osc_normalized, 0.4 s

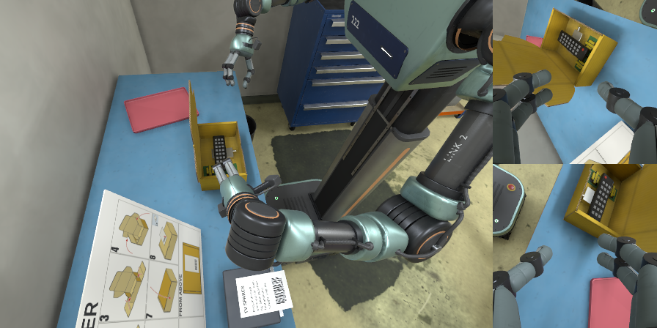R 374 -235 165, 22 57 -79, 83 32 46, 49, tips 0 -34 145, 12 33 146, -12 33 147. L 470 179 199, 0 -76 -64, -35 60 -72, 50, tips 0 34 146, 12 -33 146, -12 -33 147. Base. Camera 524 461 662, -17 -57 -81, -98 21 6

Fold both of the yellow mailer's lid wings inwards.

[0.002, -0.002, -0.001, 0.000, 0.000, 0.000, 0.21, 0.000, 0.000, 0.000, 0.000, 0.000, 0.000, 0.000, 0.000, 0.000, 0.002, -0.002, -0.001, 0.000, 0.000, 0.000, 0.20, 0.000, 0.000, 0.000, 0.000, 0.000, 0.000, 0.000, 0.000, 0.000, -0.027, -0.036, -0.111]
